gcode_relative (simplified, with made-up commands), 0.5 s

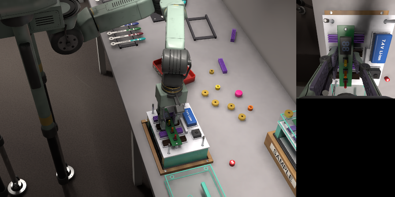R 480 -362 105, -3 0 -100, 100 -1 -3, 31. Base. Camera 164 -1179 1135, 20 65 -73, 96 -29 0

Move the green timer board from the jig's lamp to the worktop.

G91 G1 X0.0 Y0.2 Z4.9 A0.1 B-2.5 C0.0 S21.4
